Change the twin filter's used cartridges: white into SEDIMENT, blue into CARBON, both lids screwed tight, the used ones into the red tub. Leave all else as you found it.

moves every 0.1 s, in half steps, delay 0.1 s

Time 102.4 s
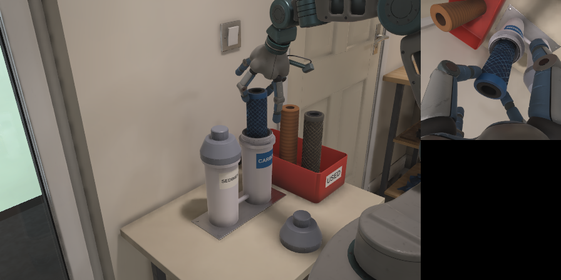C525 R529594509476589539414499449053t500465656i597500655m500536657r402500655e587524427

R500578500e492512512
R501558498e491514511
R501542498e493514507
R501534498e493510507
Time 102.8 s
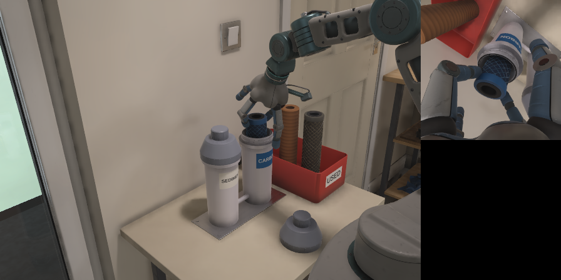C525 R529610509476589540414499449053t500465656i597500655m500536657r402500655e585528430

R500520500e497504505
hold
hold
R500502500
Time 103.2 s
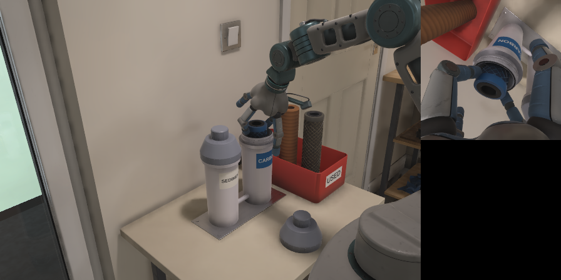C525 R529613509475588540414499449053t500465656i597500655m500536657r402500655e585528430

hold
Rt500512496m500478492
Rt500499500m500499500
Rt500498500m500502500
Rt500497500m500504500
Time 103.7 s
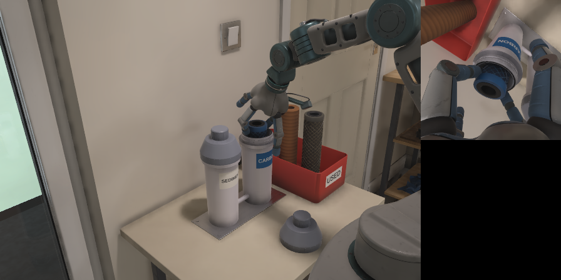C525 R529613509476588540414499449057t500462656i597500655m500538657r402500655e585528430

Rt500490501i508500496m500511500r493500496
Rt500487501i514500492m500512500r484500491
Rt500488501i519500489m500511500r482500489
R500500500t500496500i516500489m500504500r487500491
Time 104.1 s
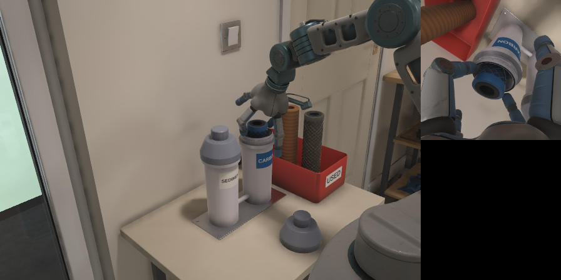C525 R529613509476589540414499449081t500450657i610500649m500549657r389500648e585528430

Rt500501500i513500491r489500492
R500500500i507500494m500499500r492500494
R503490495i505500496r494500495
R511472483
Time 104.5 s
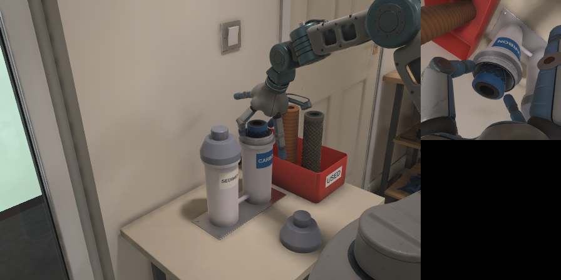C525 R529613509476589540414499449081t500450657i622500640m500550657r378500640e585528430

R518448469
R524432459r499500499
R526432460
R521446468
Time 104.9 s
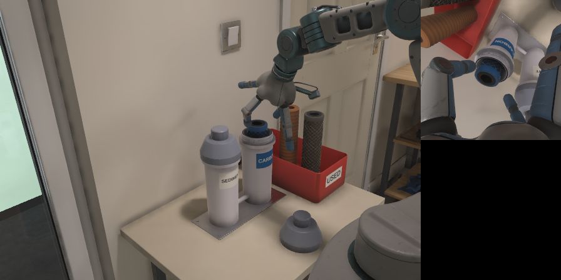C525 R534600502475588540414499449081t500450657i624500639m500550657r376500639e592522421

R511466479
hold
hold
hold
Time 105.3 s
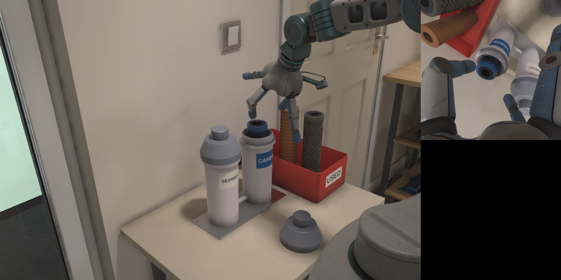C525 R535596499476588540414499449081t500450657i624500639m500550657r376500638e594520418

R500500500
hold
hold
hold
R502500501
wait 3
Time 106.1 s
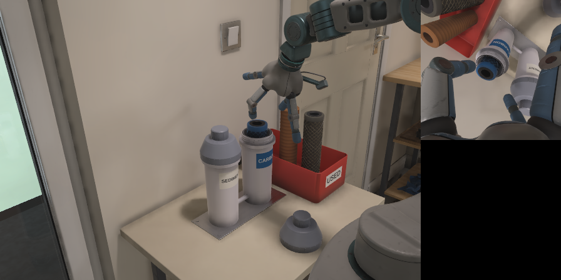C525 R536596499476588540414499449081t500450657i624500639m500550657r376500638e594520418

Rt500498501i499500501m500502501r501500501
Rt500487503i492500506m500513503r508500506
Rt500472503i481500513m500527503r519500513
Rt500464500i475500516m500532501r526500516
Ri478500513m500531498r522500513
